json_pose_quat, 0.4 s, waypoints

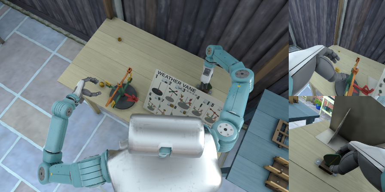R 389 -410 68, -13 -12 -98, -70 71 0, 23, tips 15 27 125, 24 64 126, 6 66 125. L 448 202 262, 7 -76 -65, -100 -9 0, 48, tips 15 -15 124, 24 -78 125, 6 -78 125. Base. Camera -24 66 1266, 34 -8 -94, -25 -97 -1
{"right": {"position": [0.389, -0.410, 0.068], "rotation": [0.083, 0.378, -0.921, 0.034], "gripper": 0.023, "thumb": [0.015, 0.027, 0.125], "index": [0.024, 0.064, 0.126], "middle": [0.006, 0.066, 0.125]}, "left": {"position": [0.448, 0.202, 0.262], "rotation": [0.284, 0.670, -0.613, 0.310], "gripper": 0.048, "thumb": [0.015, -0.015, 0.124], "index": [0.024, -0.078, 0.125], "middle": [0.006, -0.078, 0.125]}, "base": [0.000, 0.000, 0.000]}

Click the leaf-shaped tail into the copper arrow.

{"right": {"position": [0.383, -0.416, 0.057], "gripper": 0.007, "thumb": [0.015, 0.035, 0.125], "index": [0.024, 0.054, 0.126], "middle": [0.007, 0.058, 0.125]}}
